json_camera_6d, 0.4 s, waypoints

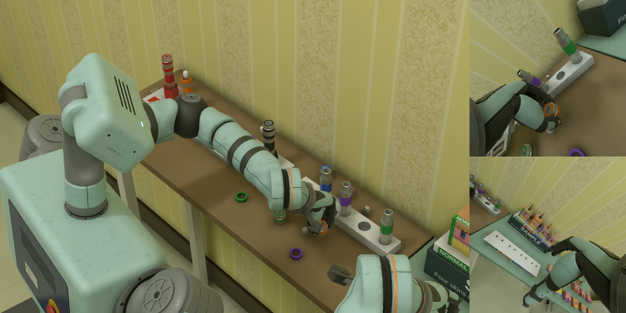R 252 235 1072, 5 74 68, 82 -41 39, 81, tips 13 -10 103, 18 89 104, 3 90 105. L 176 143 1601, 6 74 67, -67 53 -52, 20, tips 13 -21 104, 20 -55 105, 6 -54 105. Base. Camera 1237, -5 -74 -67
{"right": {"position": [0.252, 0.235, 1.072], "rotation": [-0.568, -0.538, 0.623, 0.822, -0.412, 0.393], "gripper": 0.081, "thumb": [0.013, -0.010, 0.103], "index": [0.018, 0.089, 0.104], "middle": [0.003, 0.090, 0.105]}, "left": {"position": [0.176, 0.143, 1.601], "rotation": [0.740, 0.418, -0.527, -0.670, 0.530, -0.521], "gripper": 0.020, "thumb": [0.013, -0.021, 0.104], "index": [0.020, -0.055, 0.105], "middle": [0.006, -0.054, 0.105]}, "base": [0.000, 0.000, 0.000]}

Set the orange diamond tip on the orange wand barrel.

{"right": {"position": [0.252, 0.235, 1.072], "rotation": [-0.567, -0.538, 0.624, 0.822, -0.412, 0.393], "gripper": 0.081, "thumb": [0.013, -0.010, 0.103], "index": [0.018, 0.089, 0.104], "middle": [0.003, 0.090, 0.105]}, "left": {"position": [0.077, 0.046, 1.661], "rotation": [0.694, 0.457, -0.556, -0.718, 0.497, -0.488], "gripper": 0.006, "thumb": [0.014, -0.031, 0.102], "index": [0.019, -0.050, 0.104], "middle": [0.006, -0.051, 0.104]}, "base": [0.000, 0.000, 0.000]}
